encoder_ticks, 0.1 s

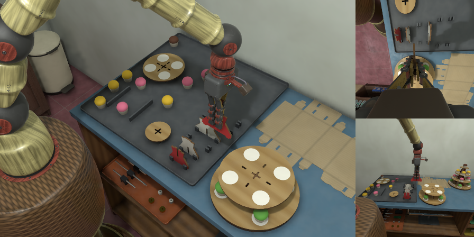R joints 35 23 16 96 -4 50 -125, 482 -336 997, -9 1 -100, 100 3 -9, 4. Torso joints 251. Base. Camera -144 -846 1899, 45 50 -74, 68 -73 -7
2451,2309,2226,3145,2007,2612,627,4,251,0,0,2048

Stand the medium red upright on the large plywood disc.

2492,2376,2204,3061,1970,2679,612,0,251,0,0,2048
